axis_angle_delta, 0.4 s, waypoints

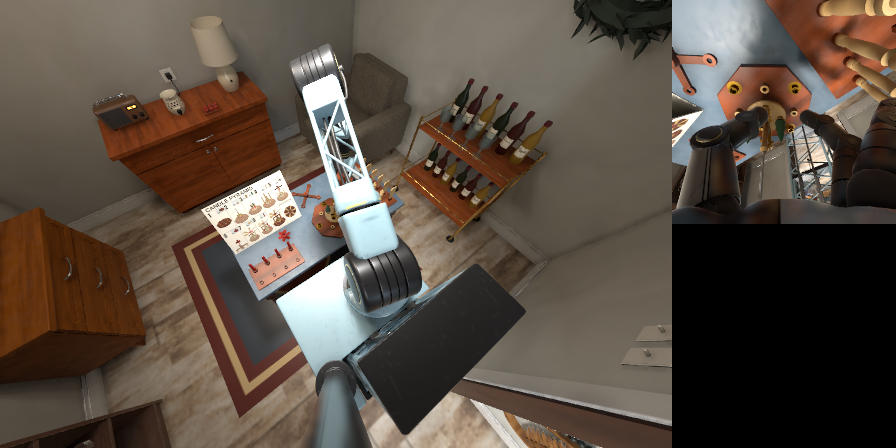R 618 -319 185, -20 8 -98, -69 -72 8, 43, tips 0 -34 176, 30 122 159, 0 32 178, -30 124 157. Camera -6 166 1150, 40 -28 -87, -57 -82 0

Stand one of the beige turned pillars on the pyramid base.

position: 3.5 -13.7 4.4; rotation: -0.54 -0.84 0.06 11.6; gripper: 4.3; thumb: 0.0 0.0 0.0; index: 0.0 0.3 -0.2; middle: 0.0 0.0 0.0; ring: 0.0 0.0 0.0
